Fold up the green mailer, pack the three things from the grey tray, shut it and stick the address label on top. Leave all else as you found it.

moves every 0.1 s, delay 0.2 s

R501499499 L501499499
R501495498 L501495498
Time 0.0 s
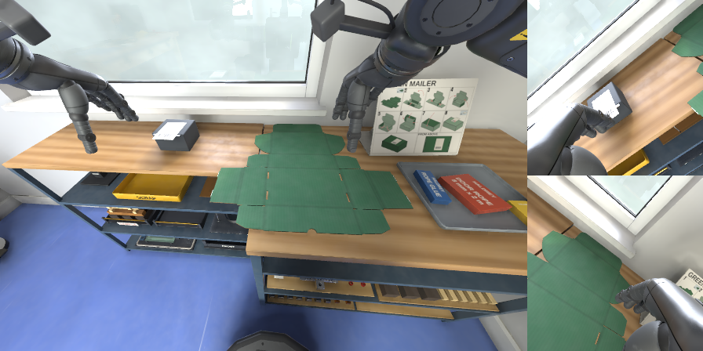C545 R542545327500600500509500600096t515488623i521606624m504606625r487607622l472604602e608523271 L426544327500600500491500400096t515512623i521394624m504394625r487393622l472396602e375541261 E506531

R501487497501500500500e498494499 L501487497501500500500e504497504
R501478496e497486497 L501478496e505492505
R500471496e496481495 L501472496e507487506
R501475497e495482496 L500474497e508487506
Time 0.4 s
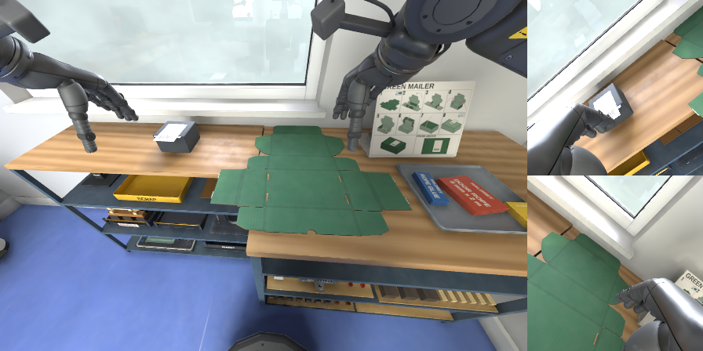C544 R542544329500600501509499600096t515488623i521606624m504606625r487607622l472604602e607525272 L426543329500600501491501400096t515512623i521394624m504394625r487393622l472396602e377544264 E506531

R501477500e496481495 L501476500e507485504
R501478501e496479494 L501477501e506482501
R501477500e496478494 L501477500e506481501
R501478499e497479494 L501477499e506483501
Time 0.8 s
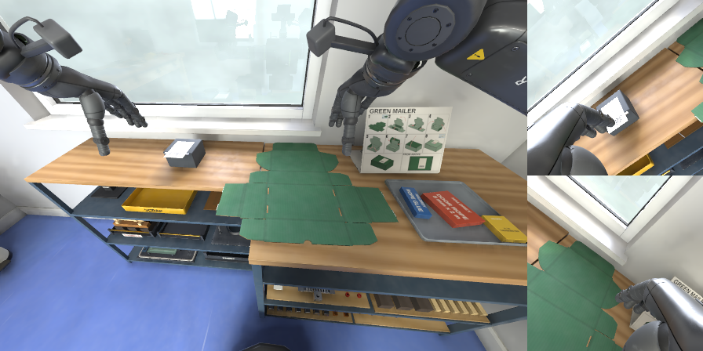C541 R543546336500600501509499600096t515488623i521606624m504606625r487607622l472604602e606528277 L427545336500600501491501400096t515512623i521394624m504394625r487393622l472396602e380549273 E506531

R501480500e497479495 L501479500e506484501
R501482501e497480495 L502481501e506485501
R501487501e498484496 L501487501e506489501
R501495501 L501495501499500500500e505498503
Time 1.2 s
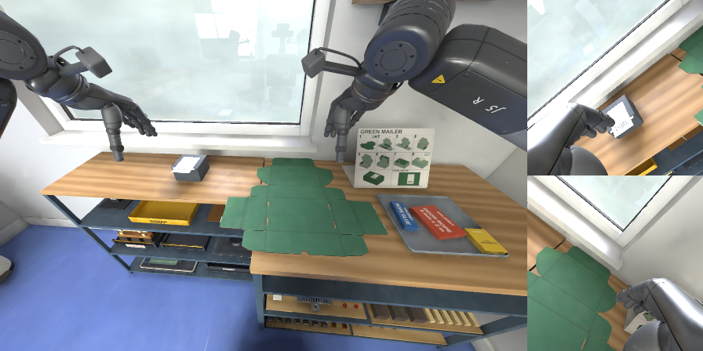C538 R543550343500600501510499600096t515488623i521606624m504606625r487607622l472604602e605531282 L427548343500600501490501400096t515512623i521394624m504394625r487393622l472396602e383554280 E506531

R501499500500500500500 Le504502503
R501501499499500500500
R501497499
hold
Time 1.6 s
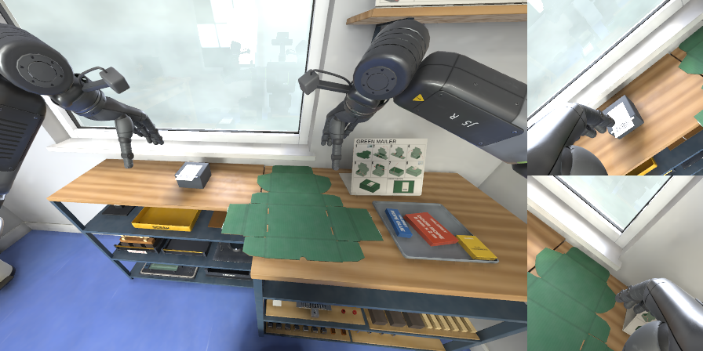C537 R543553346500600500509500600096t515488623i521606624m504606625r487607622l472604602e605533283 L428552346501600499491500400096t515512623i521394624m504394625r487393622l472396602e385558283 E506531

hold
B501497501
B504486504
B507470508
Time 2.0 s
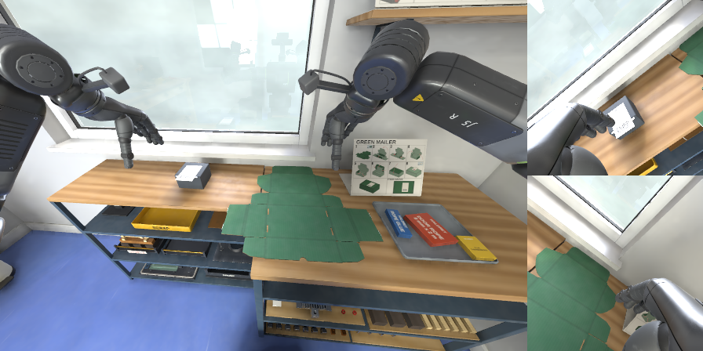C537 R544553345500600500509500600096t515488623i521606624m504606625r487607622l472604602e606533283 L428552346501600500490500400096t515512623i521394624m504394625r487393622l472396602e385558283 E506531

B511458511
B512454512
B511458511
B508470508
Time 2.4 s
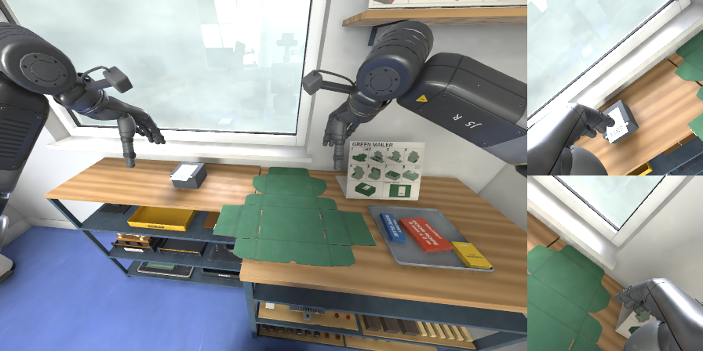C537 R545554346500600500510500600096t515488623i521606624m504606625r487607622l472604602e606534283 L429551346500600500490500400096t515512623i521394624m504394625r487393622l472396602e385557284 E506531

R491496497 B504486504
hold
hold
hold
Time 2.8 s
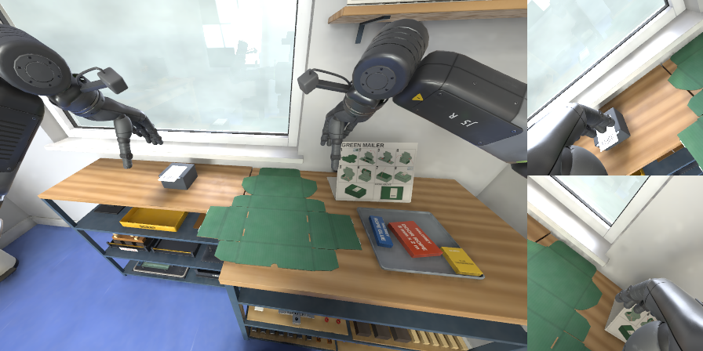C537 R542553345500600500509500600096t515488623i521606624m504606625r487607622l472604602e604533283 L427552346500600500490500400096t515512623i521394624m504394625r487393622l472396602e383558282 E506531

hold
hold
hold
hold
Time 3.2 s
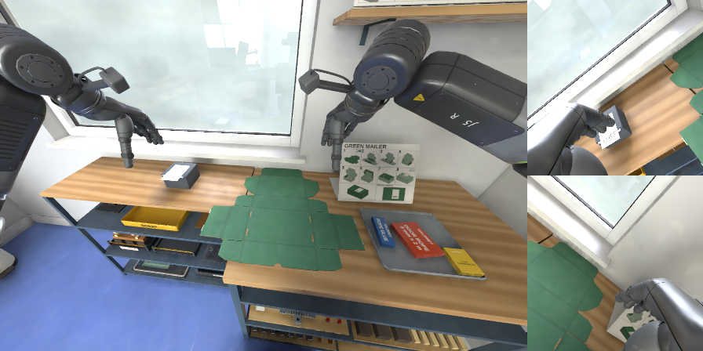C537 R544553345500600500509500600096t515488623i521606624m504606625r487607622l472604602e605533283 L428552346500600500490500400096t515512623i521394624m504394625r487393622l472396602e385558283 E506531

hold
R500499499 E497506
E488523
E478541
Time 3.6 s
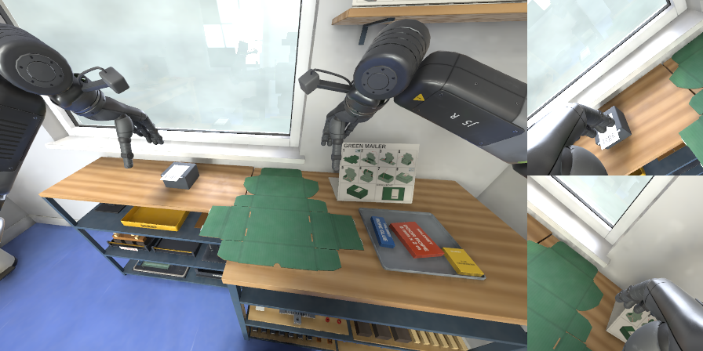C538 R543553346500600500509500600096t515488623i521606624m504606625r487607622l472604602e605533284 L427552346501600500491500400096t515512623i521394624m504394625r487393622l472396602e384557282 E505532

E476545
hold
hold
hold
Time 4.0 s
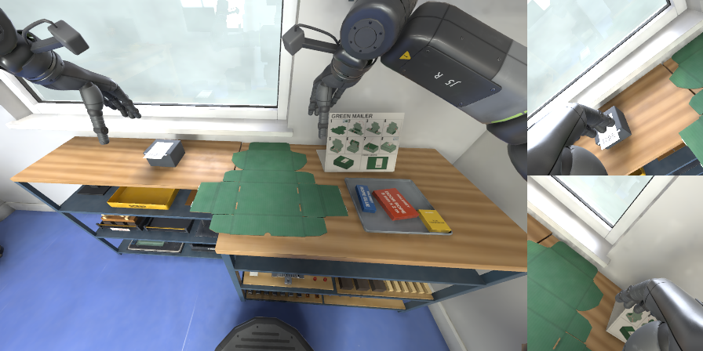C547 R532549351500600500500500600096t515488623i521606624m504606625r487607622l472604602e600529294 L417548341501600500500500400096t515512623i521394624m504394625r487393622l472396602e380554274 E500541

hold
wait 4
R501500498500500501500
R499501497499501503500
R497503496497502505500
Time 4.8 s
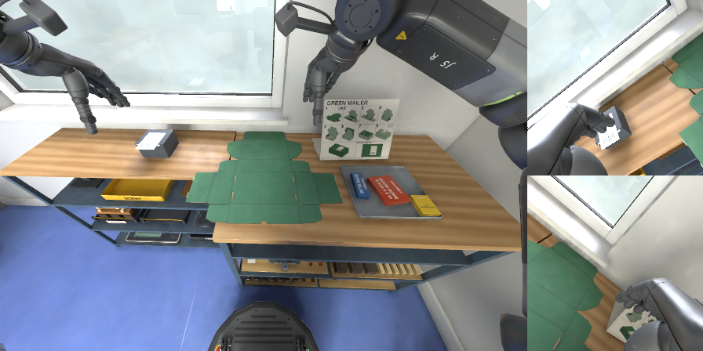C547 R532549351500600500500500600096t515488623i521606624m504606625r487607622l472604602e600529295 L416548340501600500500500400096t515512623i521394624m504394625r487393622l472396602e380553273 E500542

R495505494495503508500
R493507493494504510500
R492509491492505513500e504508500
R490509490490506515500e505507499
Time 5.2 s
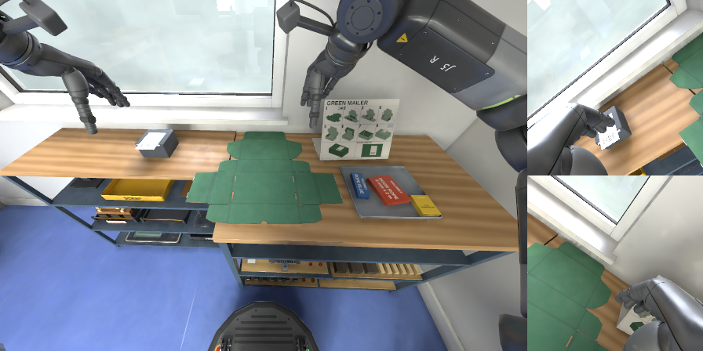C547 R529552349490599494504507600096t515488623i521606624m504606625r487607622l472604602e600532295 L416548340501600500500500400096t515512623i521394624m504394625r487393622l472396602e380553273 E500542

R489509488488507517500
R487509486486508519500
R486508484484510521500
R485507483481512522500
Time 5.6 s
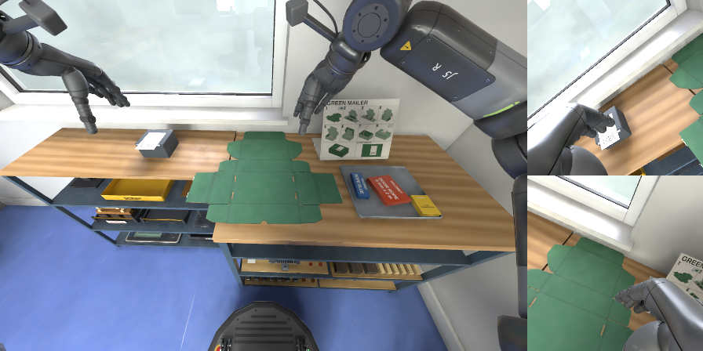C547 R523556344465592480510525596096t515488623i521606624m504606625r487607622l472604602e602536295 L416548340501600500500500400096t515512623i521394624m504394625r487393622l472396602e380553273 E500542

R485504481478514523500e508515497
R485501481475515524500
R486497481472516525500
R485493480468517526500
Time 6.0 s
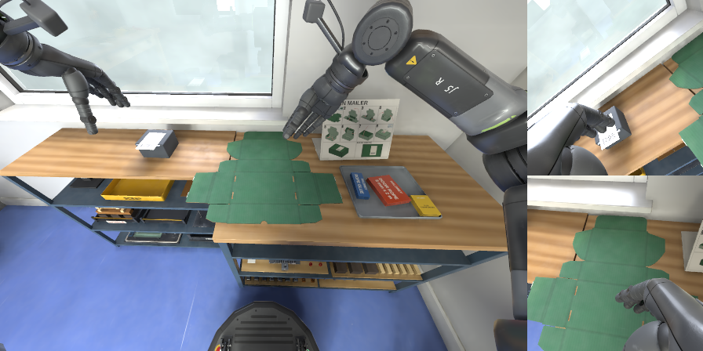C547 R515557336434567465514556582096t515488623i521606624m504606625r487607622l472604602e606543294 L416548340501600500500500400096t515512623i521394624m504394625r487393622l472396602e380554273 E500542

R484485482464517528500e510520494
R482476485464515531500e509518494
R481464491465513534500e505518496
R482453499469510536500e503516497
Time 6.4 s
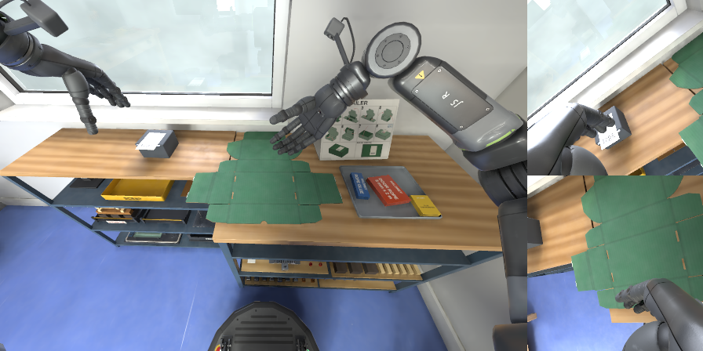C547 R507550329408516464499591542096t515488623i521606624m504606625r487607622l472604602e609551292 L416548340501600500500500400096t515512623i521394624m504394625r487393622l472396602e380553273 E500542

R486445509473510538500e500512499
R492444518477511538500e499510500
R500446526478513536500e499509500
R508452533478514535500e499510500
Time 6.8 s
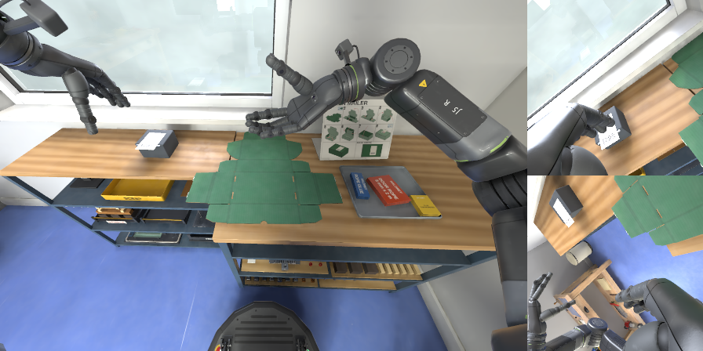C547 R501527333412456484455589508096t515488623i521606624m504606625r487607622l472604602e610557291 L416548340501600500500500400096t515512623i521394624m504394625r487393622l472396602e380554273 E500542

R513461535479515533500e498513500
R514476529483516530500e498518499
R511492517489517524500e499524497
R506508505495519517500e499528495
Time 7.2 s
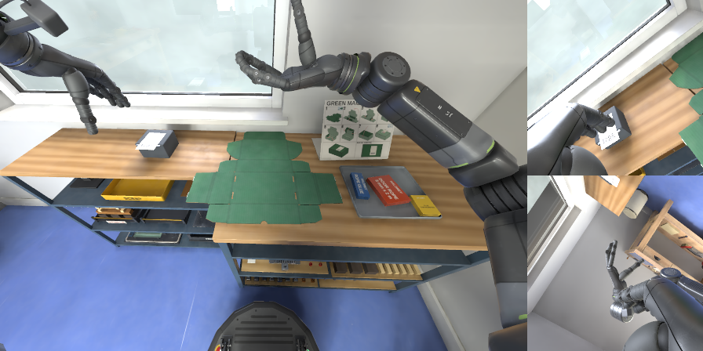C547 R506509349445419521417556500096t515488623i521606624m504606625r487607622l472604602e609562291 L416548340501600500500500400096t515512623i521394624m504394625r487393622l472396602e380554273 E500542

R504514501498522509500e499527494
R509513508494523504500e499518496
R517508521487523502500e499506499
R524507533480523500500e499495502
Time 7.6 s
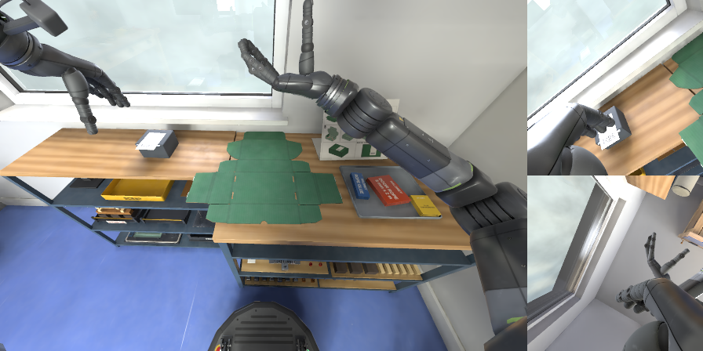C547 R509513352463415538414546519096t515488623i521606624m504606625r487607622l472604602e609571289 L416548340501600500500500400096t515512623i521394624m504394625r487393622l472396602e380554273 E500542

R528508537476522498500e499488504
R530512534473520498500e500485505
R530516528472518496500e500483505
R528520519472516494500e499483504
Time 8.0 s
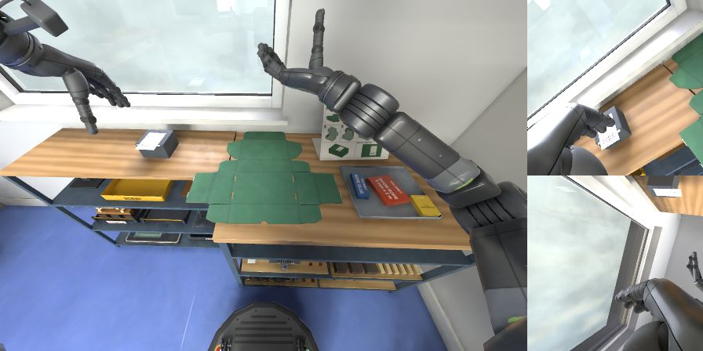C547 R522519369481438576424558528096t515488623i521606624m504606625r487607622l472604602e609567290 L416548340500600500500500400096t515512623i521394624m504394625r487393622l472396602e380553273 E500542

R526524510472513493500e499483503
R524528502471511492500e499485503
R522534497467510494500e498487504 L501499499
R520544492461510501500e495493505
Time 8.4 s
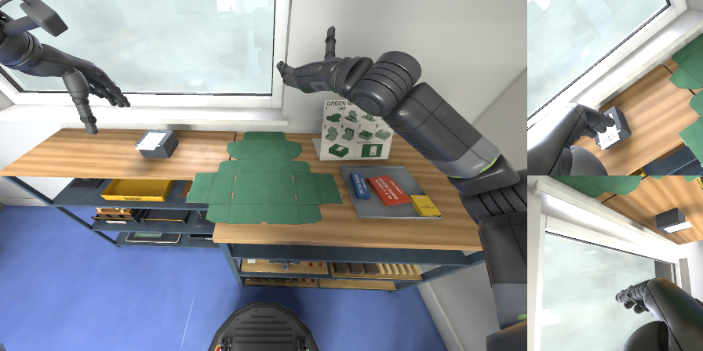C547 R531530374490470595434573517096t515488623i521606624m504606625r487607622l472604602e609561291 L416548340501600500500500400096t515512623i521394624m504394625r487393622l472396602e380554273 E500542

R516557490455513513500e491504506
R508560490455517523500
R501556491460519527500
R497548491465519526500
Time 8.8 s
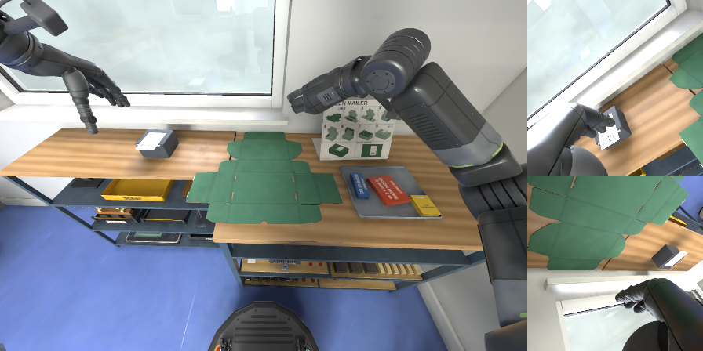C547 R538554371506528596424563486096t515488623i521606624m504606625r487607622l472604602e606562293 L416548341501600500500500400096t515512623i521394624m504394625r487393622l472396602e380554274 E500542

R494542490468519524500
R493537489470518522500e488522503
R492532488472517519500e489522501
R492529488473516517500e490519500
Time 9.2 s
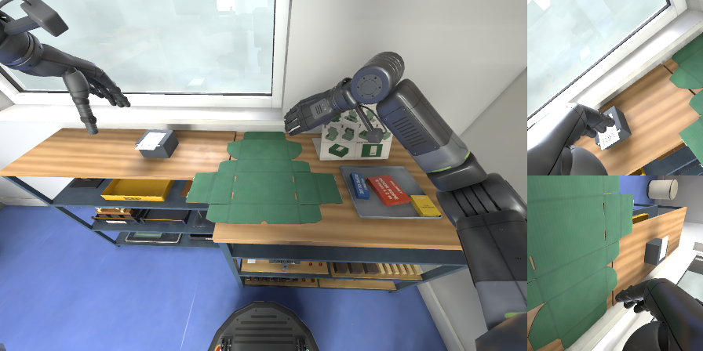C547 R536574366511572569404526488096t515488623i521606624m504606625r487607622l472604602e602570294 L416548340500600500500500400096t515512623i521394624m504394625r487393622l472396602e380553273 E500542

R492524488476515515500e491516500
R493522488477514513500
R493519489479513511500
R494516490481511510500
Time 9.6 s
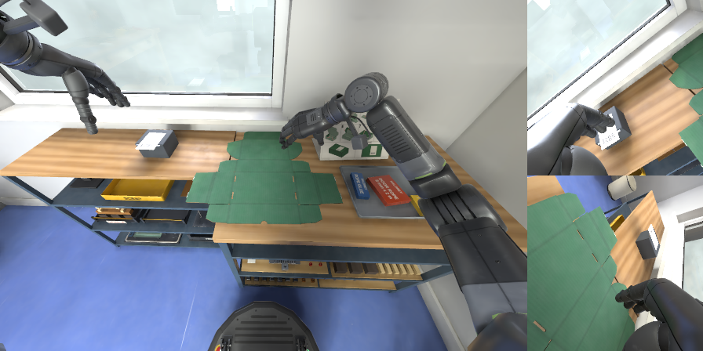C547 R532586360504593536400503505096t515488623i521606624m504606625r487607622l472604602e599578294 L416548340501600500500500400096t515512623i521394624m504394625r487393622l472396602e380553273 E500542

R494514491484510509500
R495511492486508507500
R497508493488506505500
R498506494491505504500e495508499
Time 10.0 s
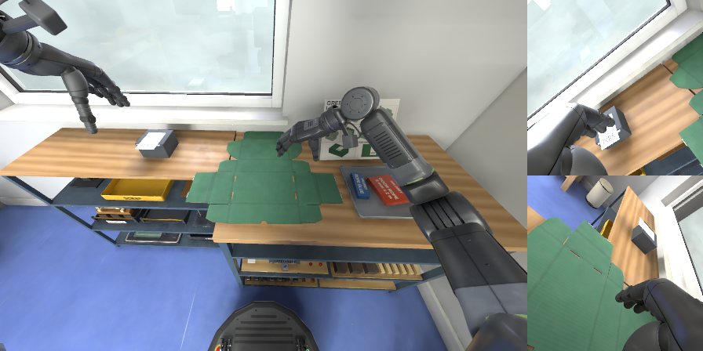C547 R529593355496599513402493520096t515488623i521606624m504606625r487607622l472604602e597582293 L416548340501600500500500400096t515512623i521394624m504394625r487393622l472396602e380553273 E500542

R499504496494504503500
R499502497496502502500
hold
hold
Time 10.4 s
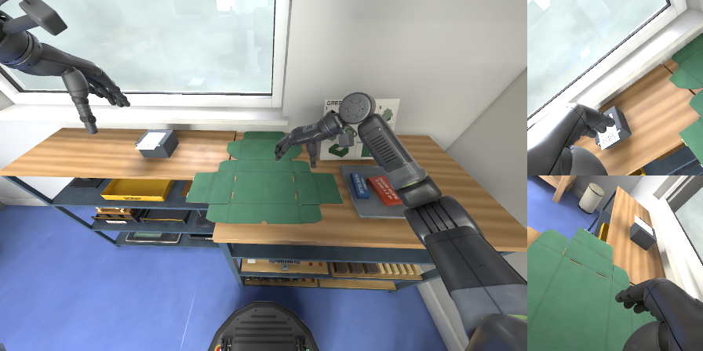C547 R528595353492600503404491526096t515488623i521606624m504606625r487607622l472604602e596584293 L416548340501600500500500400096t515512623i521394624m504394625r487393622l472396602e380553273 E500542

hold
hold
hold
R501498498
R502497498
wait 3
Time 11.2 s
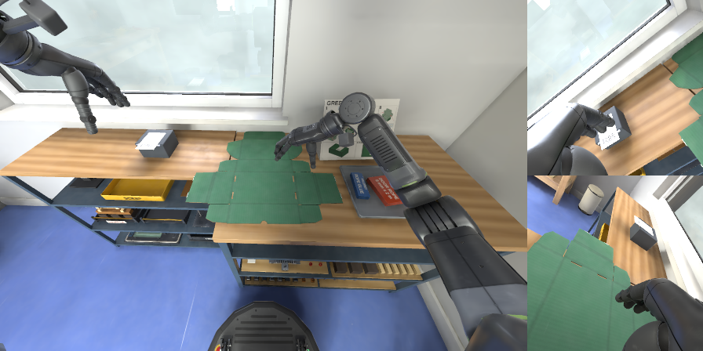C547 R528595353492600502404491526096t515488623i521606624m504606625r487607622l472604602e596584293 L416548340501600500500500400096t515512623i521394624m504394625r487393622l472396602e380553273 E500542

hold
Li499500500m500513500r500505501
Li497500500m500539491r500528499l501515506
Li495500500m501557468r501560478l505546502
Li495500500m502547453r502559452l507563478
Lm502524459r503535447l506548454
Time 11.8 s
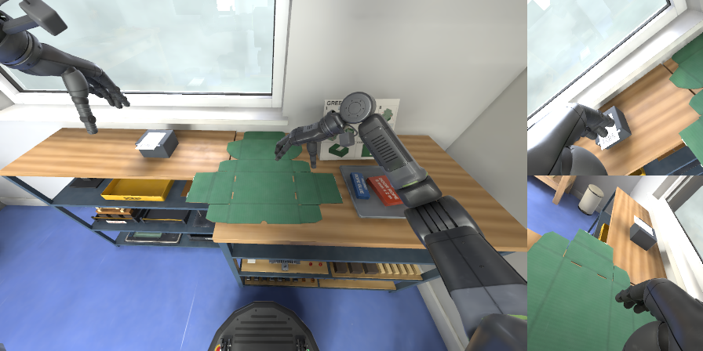C547 R528595353492600502404491526096t515488623i521606624m504606625r487607622l472604602e596584293 L416548340501600500500500400090t515512623i519394624m504421621r487411622l473404606e380553273 E500542

Lr502509466l503520458
Ll500500479
Lr500500497l500498494
Ll500499497
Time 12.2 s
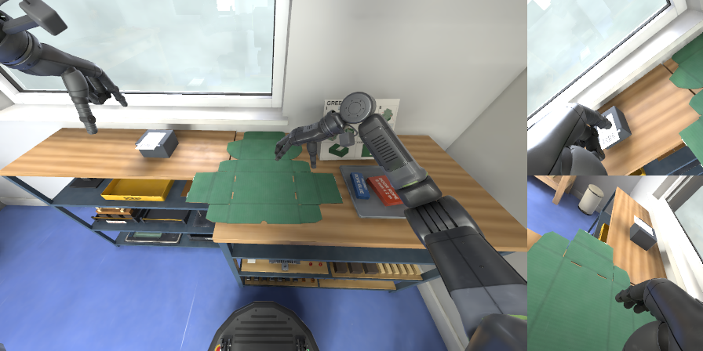C547 R528595353492600502404491526096t515488623i521606624m504606625r487607622l472604602e596584293 L416548340501600500500500400072t515512623i515395624m506457575r490460568l478462564e380553273 E500542

R496507503500498499500t500505501i500495501m500495500r500495500l500497502 L510504496501501500500t500495502i500510502l501500497e498500497
R488524510501492497500 L528515492503504500500t500490501i500516500e496502494
R480537516502488496500t500504501i500496501m500495500r500495500l500497502 L542524488504506500500t500489501i500516497e497507495
R478541518503486496500t500505501i500497500m500499500l500498501 L547527486504507499500t500489500i500512491e500511499
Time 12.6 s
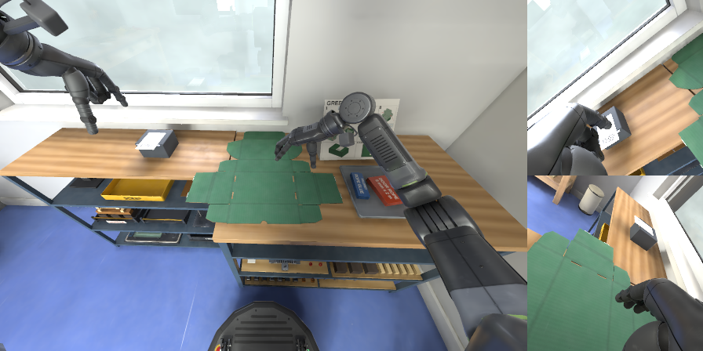C547 R527597354492600502403492524096t515490624i521603625m504604625r488604622l472603603e593585294 L419549340501600501499501400067t515510624i515400625m506457574r490460566l478460560e379554272 E500542

R481535516503487497500t500501500i500499500m500499500 L548527486504507498500t500490496
R486528512502490497500m500499500 L548528486504507499500t500489489i500504492
R491517508502494498500 L548527486504506499500t500488495i500505499r500500499
R497507503 L548526486504506499500t500502502i500501498r501500500
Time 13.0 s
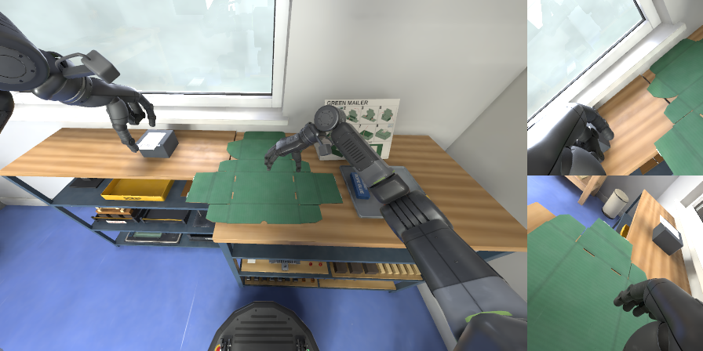C547 R519613361497600504400497505090t515495625i521599625m504601625r488601622l472600605e581586298 L438561335502600507489507401043t515495623i515416617m506457574r490460566l479461560e380559273 E500542

R500501500501499500500 L549527486504507499500t500502500
L549527486504507499500t500499495i500499500
L548528486504507499500t500488496i501508499m500500498r500499498l500500498
L547528487504507499500t499499495i500499499m500499500r499500500l500501500
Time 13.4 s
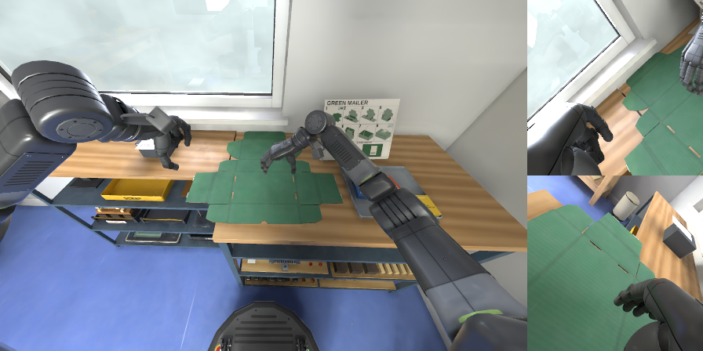C547 R517616363498600505400498501091t515494624i521600625m504600625r488601622l472600605e579586299 L458572330504599512480513403039t516491620i515418614m506457574r491460566l479461559e386566279 E500542

L548528487504507499500t500499501i500503499m500499500r499500500
L548527486504507499500t499506499i499495500m500500501l500500501
L547528487504506499500t500502498e530521517
L545530489504504499500i500497500e533521515
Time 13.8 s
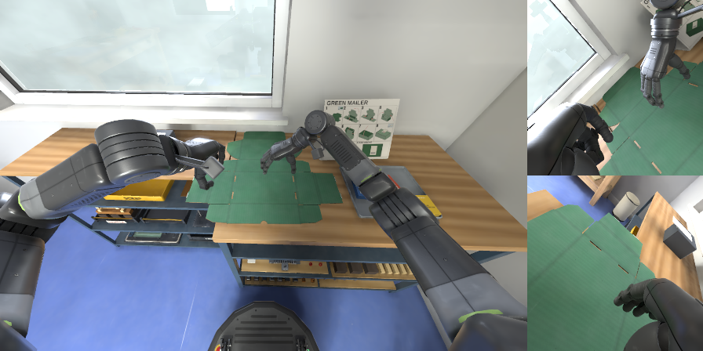C547 R517616363498600505400498501091t515494624i521600625m504600625r488601622l472600605e579586299 L477584325506598517471518406034t515487615i515421614m506456574r490460566l479461559e397574287 E500542

L544534491e536524514
L541537493501498500500e539526511
L538540496499494500500e540527508
L534540498498492501500
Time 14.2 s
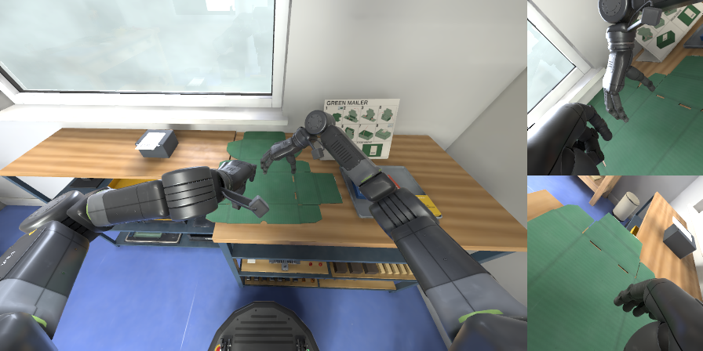C547 R517616363498600505400498501091t515494624i521600625m504600625r488601622l472600605e579586299 L496598321508597521467522408036t515488613i515418614m506457574r490460566l478461559e411584293 E500542

R500499499 L529537499498492501500
L522529500499494500500
L514519500500496500500
L506509499500498500500
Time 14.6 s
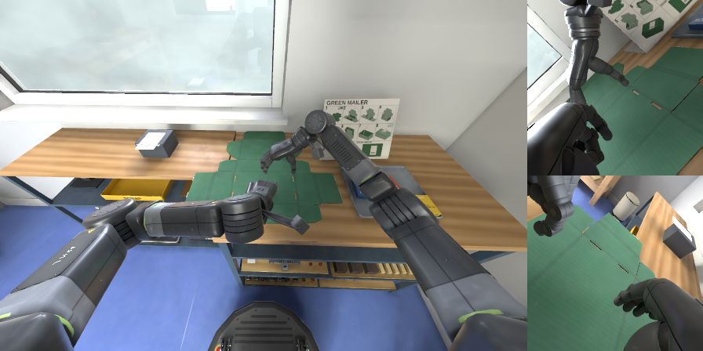C547 R517616363498600505400498501091t515494624i521600625m504600625r488601622l472600605e579586299 L509614321505598519477519405036t515488613i515418614m506457574r490460566l478461559e425593294 E500542

hold
hold
hold
hold
L499498499
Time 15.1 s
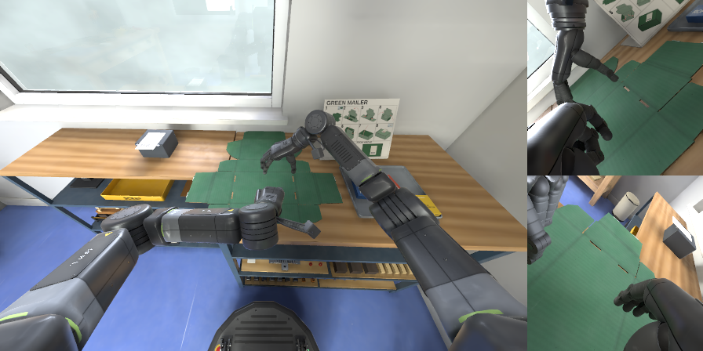C547 R517616363498600505400498501091t515494624i521600625m504600625r488601622l472600605e579586299 L511618321504598519479519404036t515488613i515418614m506457574r490460566l478461559e428595294 E500542

R499499499 L499497499
hold
hold
hold
R499512499 L500510499
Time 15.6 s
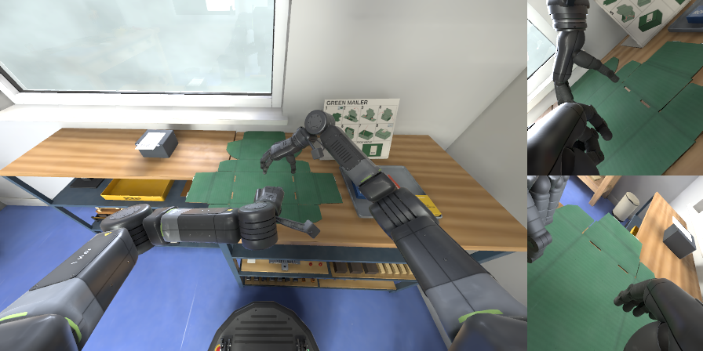C547 R517616363498600505400498501091t515494624i521600625m504600625r488601622l472600605e579586299 L511617321504598519479519404036t515488613i515418614m506457574r490460566l478461559e427595294 E500542

R499524498 L500520499
R499526498 L499517499499500500500e497504496
R499517499
R500512499 L500499499500500500500
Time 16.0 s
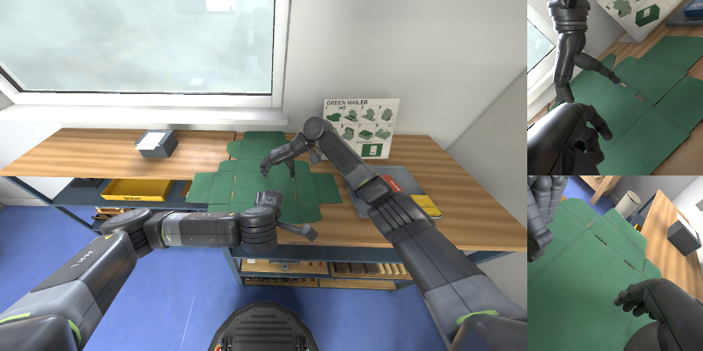C547 R516624363498600505400498501091t515494624i521600625m504600625r488601622l472600605e578589298 L511623321504598518479519404036t515488613i515418614m506457574r490460566l478461559e426597292 E500542

R500513498
R501513499
hold
Rt500502501
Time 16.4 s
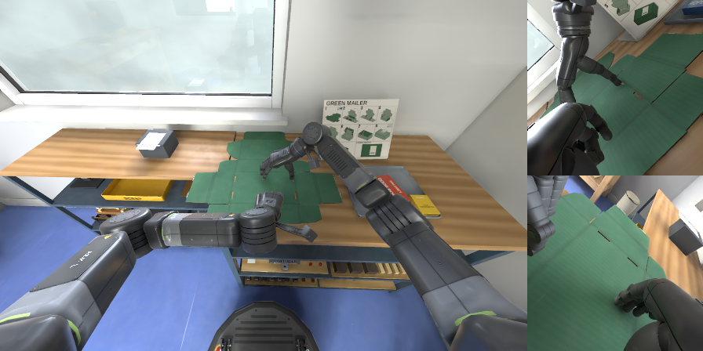C547 R516625364497600507400497501092t515492624i521600625m504599624r488601622l472600605e578590298 L511623321504598518479519404036t515488613i515418614m506457574r490460566l478461559e426597294 E500542

Ri500501500
Rt500503501m500502501
Rm500502502
Rt500503501
Rt500503501 L500500502
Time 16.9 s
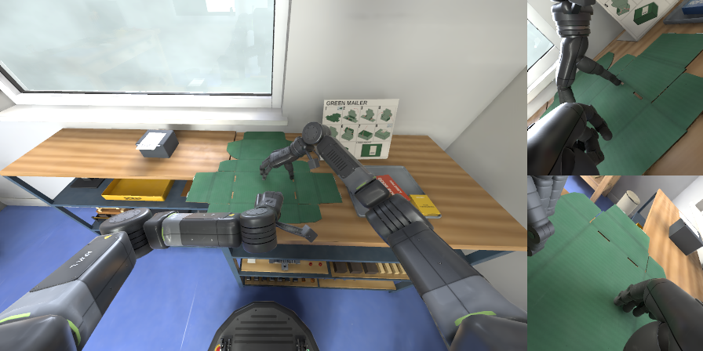C547 R516625364498600507400498501092t515492624i521600625m504599624r488601622l472600605e578590298 L511623321504598518479519404036t515488613i515418614m506457574r490460566l478461559e426597293 E500542

Rt500503501
Rt500504501m499503501 L500500502
hold
L500499501
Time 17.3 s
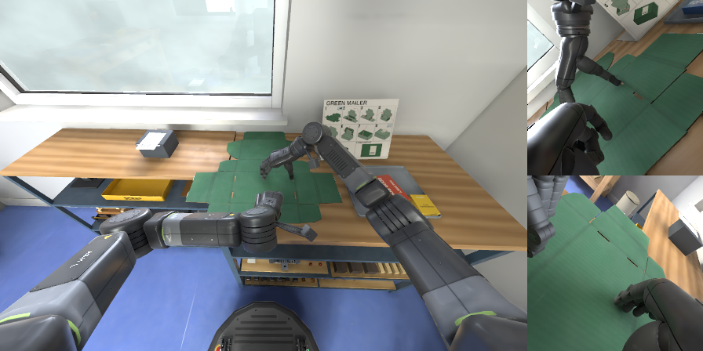C547 R516625364497600507400497501092t515493625i521600625m504599625r488601622l472600605e578590298 L511623322504598518479519404036t515488613i515418614m506457574r490460566l478461559e426597294 E500542

hold
Rm499503501 L500503501
L500510502
Rt499504500 L500512506
L500507511
Rm499504501 L500500512
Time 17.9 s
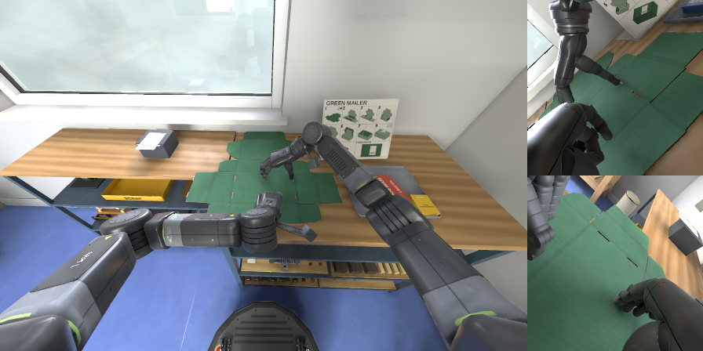C547 R516625364497600507400497501092t515493625i521600625m504600625r488601622l472600605e578590298 L512625322504598518479519404036t515488613i515418614m506457574r490460566l478461559e426598293 E500542

L499495507
R500513499t500504501 L499493500
L499495493
L500500491t499498499
